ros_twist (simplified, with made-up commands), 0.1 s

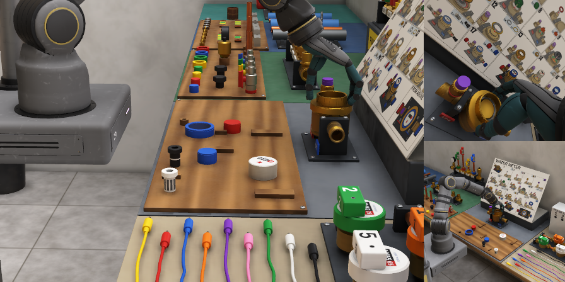R 569 -6 922, -3 1 -100, 98 -21 -3, 62, tips 12 2 105, 20 76 105, 5 78 105. Base. Camera 389 -1261 1264, -3 95 -32, 100 3 0

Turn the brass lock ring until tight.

twist: {linear: {x: 0.004, y: 0.004, z: -0.002}, angular: {x: 0.00, y: 0.00, z: 2.03}}
gripper: {position: 0.060}
thumb: {thumb_x: 0.000, thumb_y: 0.000, thumb_z: 0.000}
index: {index_x: 0.000, index_y: 0.000, index_z: 0.000}
middle: {middle_x: 0.000, middle_y: 0.000, middle_z: 0.000}
cmd_vel: {linear: {x: 0.000, y: 0.000}, angular: {z: 0.00}}
